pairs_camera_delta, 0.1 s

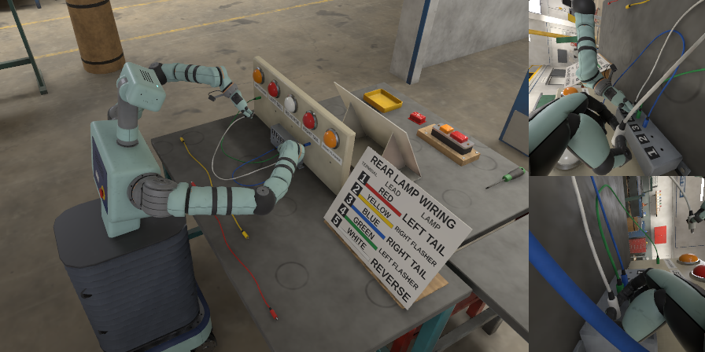R 102 -78 1726, 39 33 86, -60 -61 51, 1, tips 18 30 90, 15 48 92, 5 38 52. L -56 -243 1713, 51 45 73, -47 -57 68, 3, tips 13 -28 90, 16 -48 92, 5 -38 53. Base. Camera 1089, -1 -76 -65

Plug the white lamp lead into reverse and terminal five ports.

R: position x=-2 y=+0 z=-1 rotation rx=+0.0 ry=-0.1 rz=+0.1 grip=-1 thumb thumb_x=+0 thumb_y=+1 thumb_z=-1 index index_x=+1 index_y=-2 index_z=-1 middle middle_x=+0 middle_y=+0 middle_z=+0 | L: position x=+1 y=+0 z=+0 rotation rx=+0.1 ry=+0.0 rz=+0.0 grip=-3 thumb thumb_x=+1 thumb_y=-4 thumb_z=-2 index index_x=+0 index_y=+4 index_z=-2 middle middle_x=+0 middle_y=+0 middle_z=+0 | base forward=+0 left=+0 turn_left=+0.0
